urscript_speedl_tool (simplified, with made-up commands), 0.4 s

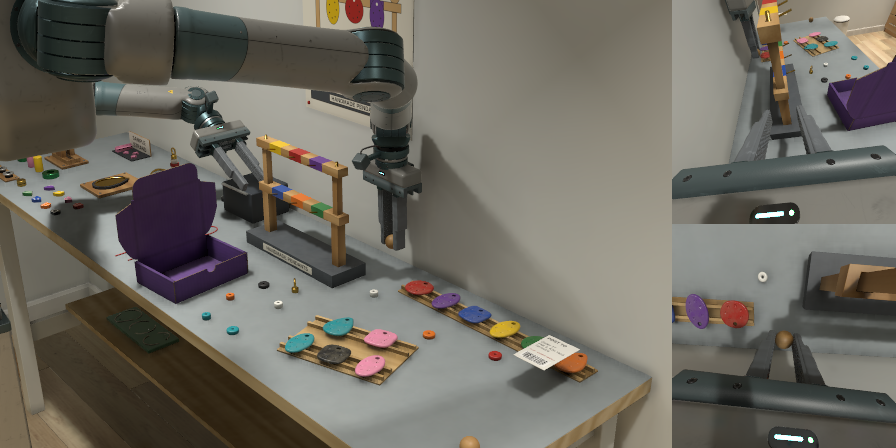R 101 749 1642, 2 100 2, -58 0 82, 28. L -200 699 1864, 56 50 -66, -76 0 -64, 42. Base. Camera 826, -1 40 92, 100 2 0

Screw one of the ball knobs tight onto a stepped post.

right: speedl(in_tool([0.034, 0.193, -0.183, -0.01, -0.05, -0.38]), a=5)
right: rq_move(210)
left: speedl(in_tool([0.000, 0.000, 0.000, 0.00, 0.00, 0.00]), a=5)
left: rq_move(171)
set_base([0.000, 0.000, 0.000])
